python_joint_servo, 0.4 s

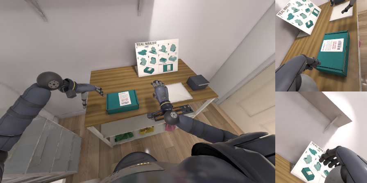R joints -4 49 -36 131 124 54 -93, 491 -219 966, 82 -2 -57, 57 -1 82, 60, tips 15 9 124, 21 84 126, 4 85 125, -13 85 122, -27 87 109. L joints 46 45 -40 113 72 -82 0, 486 156 977, -12 1 -99, -62 78 9, 96, tips 15 12 123, 21 -106 124, 4 -106 125, -13 -107 122, -28 -105 102. Torso joints 716. Base. Head -14 50. Camera 125 -19 1423, 62 -16 -77, -24 -97 0
right.servo_j([-0.063, 0.853, -0.632, 2.288, 2.173, 0.936, -1.617])
right.gripper.move(0.060)
right.move_thumb(0.015, 0.009, 0.124)
right.move_index(0.021, 0.084, 0.126)
right.move_middle(0.004, 0.085, 0.125)
right.move_ring(-0.013, 0.085, 0.122)
right.move_little(-0.027, 0.087, 0.109)
left.servo_j([0.810, 0.790, -0.706, 1.965, 1.261, -1.426, 0.004])
left.gripper.move(0.096)
left.move_thumb(0.015, 0.012, 0.123)
left.move_index(0.021, -0.106, 0.124)
left.move_middle(0.004, -0.106, 0.125)
left.move_ring(-0.013, -0.107, 0.122)
left.move_little(-0.028, -0.105, 0.102)
torso.move(0.716)
base.move(0.000, 0.000, 0.000)
head.move(-0.244, 0.872)

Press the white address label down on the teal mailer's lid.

finish()
